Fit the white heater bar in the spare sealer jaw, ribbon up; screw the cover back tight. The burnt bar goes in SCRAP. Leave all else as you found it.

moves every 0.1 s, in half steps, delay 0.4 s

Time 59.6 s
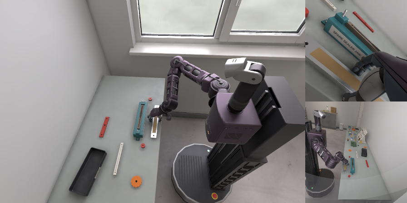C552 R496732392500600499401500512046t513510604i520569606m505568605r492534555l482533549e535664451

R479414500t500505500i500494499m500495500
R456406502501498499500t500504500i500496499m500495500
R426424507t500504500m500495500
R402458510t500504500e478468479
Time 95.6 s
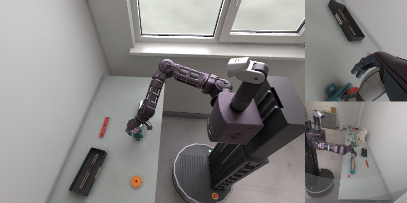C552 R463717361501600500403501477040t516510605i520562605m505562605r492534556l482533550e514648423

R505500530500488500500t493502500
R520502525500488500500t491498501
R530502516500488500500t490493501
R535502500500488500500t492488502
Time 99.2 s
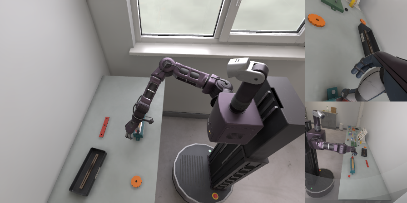C552 R461717359500600500424500435028t516522604i520562605m505562605r492534556l482533550e515646424

R526500517t499494501
R532498503t500492501
R535500491t503491501
R528500475t506491502
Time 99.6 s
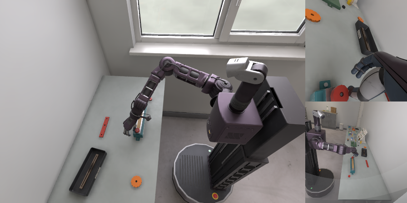C552 R461718365500600500424500435025t509524603i520562605m505562605r492534556l482533550e517646428

R517498466t509494502
R502498460t511499501
R486498464t511505500e482496468
R473498476t508510500
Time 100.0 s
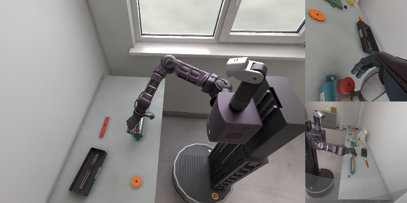C552 R466718364500600500424500435038t505512604i520562605m505562605r492534556l482533550e518646430

R467498490t503512500
R470498505t499512499
R475500520t496510499
R487500530t494506499
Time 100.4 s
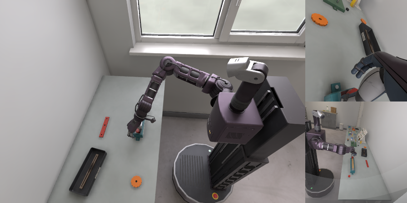C552 R464718359500600500424500435039t520510605i520562605m505562605r492534556l482533550e515646426

R501500534t492501500
R515502529t490496501
R526502520t491491502
R535502506t493487502
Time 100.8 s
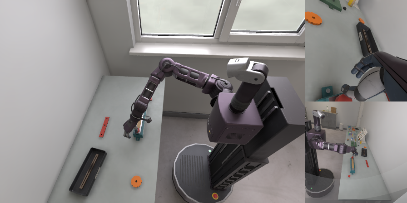C552 R460717361500600500424500435024t521525603i520562605m505562605r492534556l482533550e515646425

R536502492t498484503
R530502476t503485502
R517500466t508489502
R501498462t510495501
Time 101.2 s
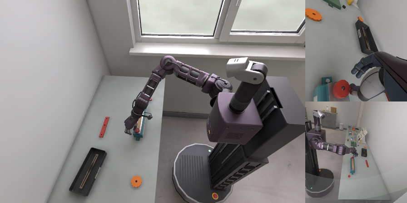C552 R463717366499600500424500435022t507527602i520562605m505562605r492534556l482533550e518646430

R488498465t511502501
R476498476t509508500e485494471
R470498487t506514500e490496480
R467498502t502517499e494496487
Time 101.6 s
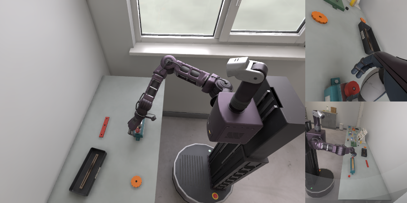C552 R466718361500600501424500435046t509504605i520562605m505562605r492534556l482533550e517646429

R472498517t497518499e501500501
R481498530t494519499e506502513
R494500535t490513499
R511504533t488504500
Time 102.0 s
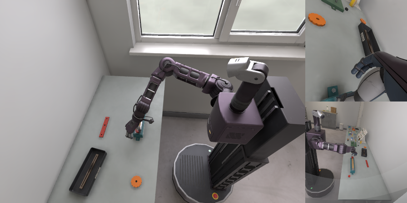C552 R463718359500600500424500435044t523505604i520562605m505562605r492534556l482533550e515646424

R527504524t488496501
R539504513t488490502
R545504508t489480504i500503500m500503500
R538502506t492471506
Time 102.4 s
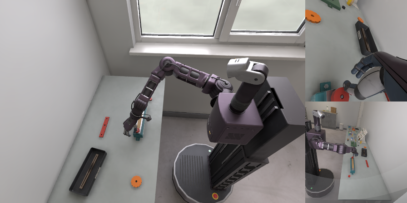C552 R461717365500600500424500435016t518534600i520562605m505562605r492534556l482533550e516646428

R528500507t499476508i500498500m500498500
Rt505481508i500495499m500495499r500500499
Rt506489507i499490499m500491498r500500498l500500498
Rt503473510i500496500m500496500r499500500l501500500
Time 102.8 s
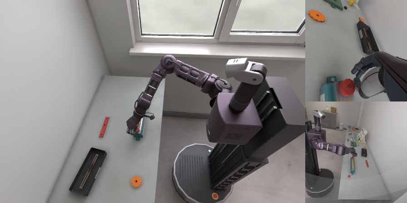C552 R465718365499600500424499435007t507544595i520564605m505564605r492534556l482533550e519646431

Rt505480511i500497501m500497501r500500501l500500501
Rt505481511i500497501m500497501r500500501l500500501
Rt505483510i500495500m500496500
Rt505484509i500494500m500495500
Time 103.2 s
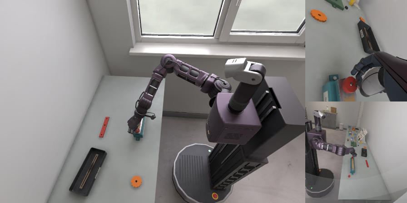C552 R466718366499600500424500435000t508550594i520556605m505557604r492534554l482533549e519646432

Rt505485509i500494500m500494500
Ri500496500
R514500501t505486509i500500499m500492499
Rm500491498
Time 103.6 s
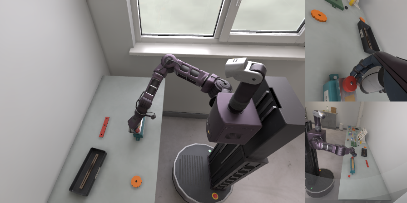C552 R467718366499600500424500435000t508551596i520552606m505556606r492534556l482533550e520646432

Rm500490498
Rt505484507m500489498
Rm500488497
Rm499487497
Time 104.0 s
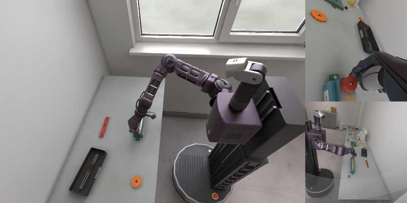C552 R467717366499600500424499435000t508553598i520553605m506555608r492534556l482533550e520646432

Rt506494504i499495499m499487494r500500499l500500499
Rt506503499i498490497m498483491r500500497l500500498
R516502499501508499500t507509494i498487495m498480488l501500498
R514504498501544499500l501500498e497530503
R513502499501578499500t507508495r500500498l501501498
R510500499500570500500t506507497m497479490r500500498
R508500500499536501500r500500498l500500498
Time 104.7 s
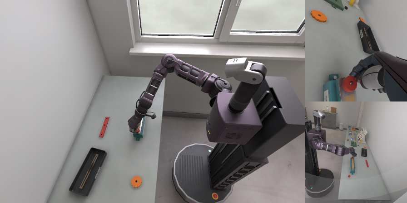C552 R467717366499600500424499435000t508553597i520552605m506554608r492534554l482533549e520646432

Rt505506497r500500498l500500498
Rr500500498
Rr500500498l500500498
R508500500501516499500r500501498l500501498
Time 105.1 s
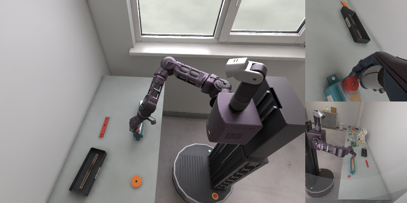C552 R467717366499600501405499470000t511555597i521550605m510555608r492534551l483534546e518651431

R508502500501552499500
R507502502501566499500
R508500503500546500500r499501499l500501499
hold
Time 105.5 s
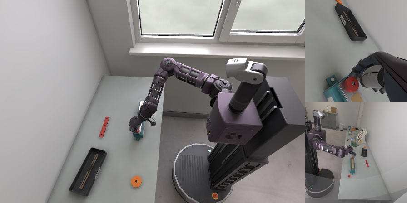C552 R467717366499600500404499471000t512555597i521550605m510555608r492534549l482533544e518651431

hold
Rr500501499
R507502505501506499500
R507502505500534497500e486480470
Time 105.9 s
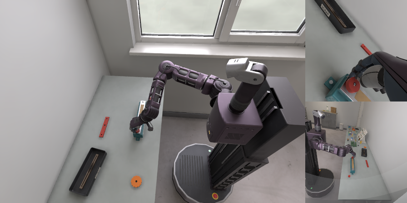C552 R467717366499600500400499502000t512555597i521549604m510555608r492535548l482535543e515653427

R507502505500562497500e475460439
R508502506501556499500e480462448
Re490480471
R508502509500510500500
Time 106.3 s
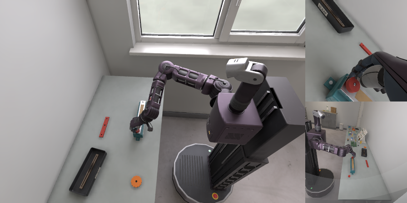C552 R467717366499600500400499505000t512556597i521549604m510555608r491536547l482535543e514652425

hold
hold
R507494507i497492497
R505486509t502504498m494479490e503480497
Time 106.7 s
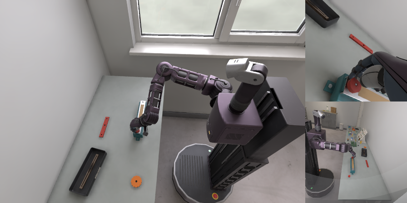C552 R467717365500600500405500533000t513556597i521548604m510555609r492536547l482535542e511647418

R507476507t501495502i499497499m495484492r500500501l500500501e504468496
R510472505501494499500t501476507i500506501m496498496r500498506l501498504e507464499
R508478500500462500500t501464507i501513501m497507497r500498505l501497505e517474528
R503490497500426500500t502464506i501515501m498510497r500498507l500499504e526486550
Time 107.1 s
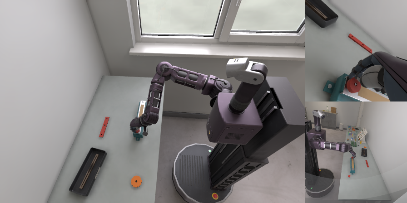C552 R467717366500600500406500533000t512555597i520549604m510555609r492536547l482535542e512646417

R500498497500402500500t501477502i500510500l500500502e532494563
R501500499500396500500t500490500m499505500l500500501
R501498499500398500500l501499502
R501498499500406500500e518476517
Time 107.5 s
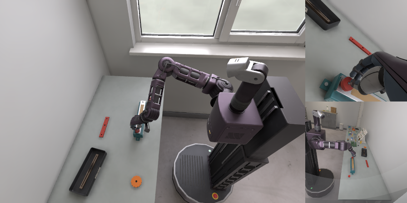C552 R468713367500600501400500503026t513522604i521561605m506561605r492534553l482533547e515641422

R500496497499434501500
R497496497498468504500
R500498497
R501498499500498500500l500501501
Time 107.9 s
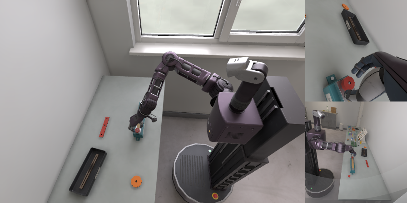C552 R468713367501600501419501442035t512516604i520563605m505564605r492533555l482532549e519638430

hold
hold
hold
R501510499
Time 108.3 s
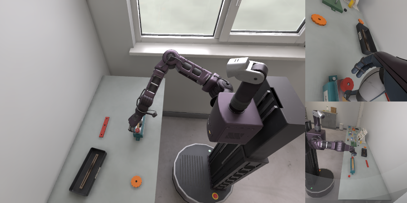C552 R468713366499600500424500435035t512516604i520563605m505564605r492533555l483532549e520637430

R501520499
R503526497e495530507
R503522497e497532508
R501512499
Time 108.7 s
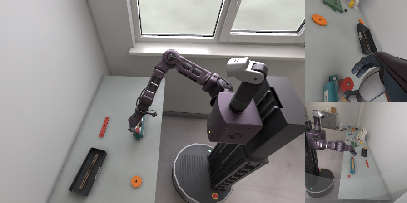C552 R468714367500600500424500435035t512516604i520563605m505564605r492533555l482533550e520637429

hold
hold
Rt500505500i500496500m500495500
R501500499
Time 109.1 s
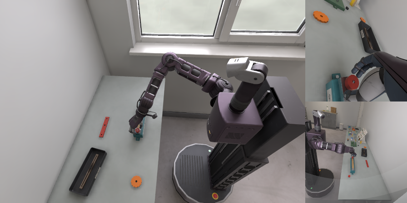C552 R468718366500600500424500435035t512516604i520563605m505564605r492533555l482533550e519642431

Ri500496500m500495500
Rt500504500i500496500m500495500
Ri500496500m500495500
Rt500501500i500496500m500495500
Ri499500500m500499500
Rt501511498i499496499m500495498r500501499l500500499
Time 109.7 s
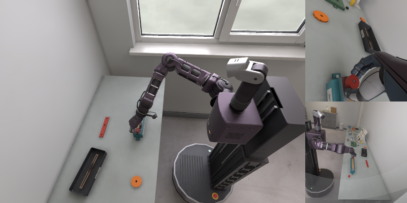C552 R468718367500600500424500435026t513520604i520559605m505559605r492533555l482533550e519642431

Rt502521494i499492498m500491496r500500498l500500498
Rt503527490i499488496m500488494r500500497
R503500497500506500500l501500498
R503502497501540499500t503526490i498487496m499486494r500500498l501500498e499536511
R502500496501576499500r500500498
R499498499500572503500r500500498l500500498
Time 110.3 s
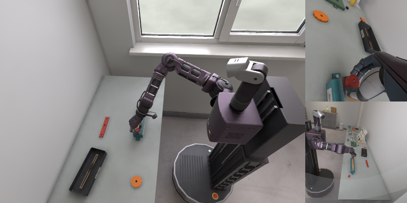C552 R468718367500600500424500435020t513523604i520556605m505555605r492534554l482533549e519642431

R499498499500540503500t508525490r500500498l500500498
hold
Rt511525490r500500498l500500498
hold
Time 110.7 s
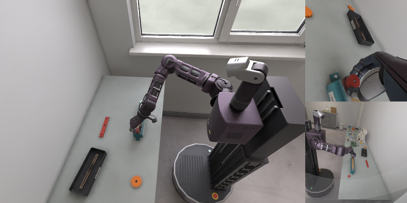C552 R468718366500600500405500468018t507524604i521555605m504555605r492533551l482533546e518648431

R500498497500514500500
R500498497500548500500
R500498497500566500500t511526490i497488496m501488495r500501499l500501499e479504465
R500498497501548501500
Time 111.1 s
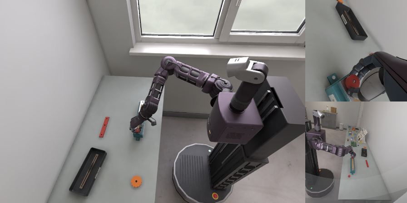C552 R468718367500600501405500470019t508523604i521555605m504554605r492533549l482533544e518649431

hold
Rt513526490r500501499l500501499
R502498496500502500500
Rt514527489
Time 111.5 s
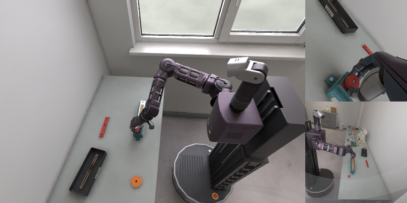C552 R468718367500600500400500501019t508523604i521555605m505554605r492534548l482534543e515650426

hold
R502498496500504500500t515527489m499487494r499501500
R502500496500530500500
R502500496500560500500e479476449
R502498496500558500500t516527489i497487496r500501500
